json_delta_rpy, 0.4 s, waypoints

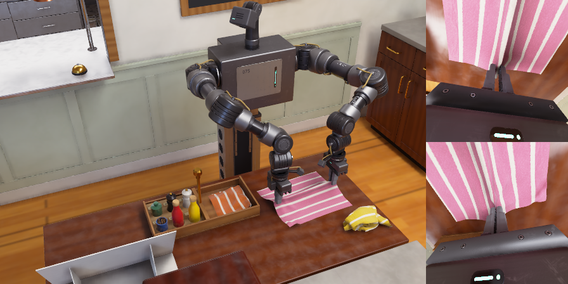R 544 -96 47, 0 0 -100, 100 8 0, 2. L 524 168 48, 0 0 -100, -100 -4 0, 9. Base. Camera 1726 -731 1272, -78 25 -57, 33 94 -4

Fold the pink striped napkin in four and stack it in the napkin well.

{"right": {"position": {"x": -2.7, "y": -2.7, "z": 52.0}, "rotation": {"roll": 0.0, "pitch": -0.1, "yaw": 0.4}, "grip": 0.03}, "left": {"position": {"x": -7.7, "y": -3.8, "z": 52.5}, "rotation": {"roll": 0.4, "pitch": 0.0, "yaw": -1.0}, "grip": 0.07}}
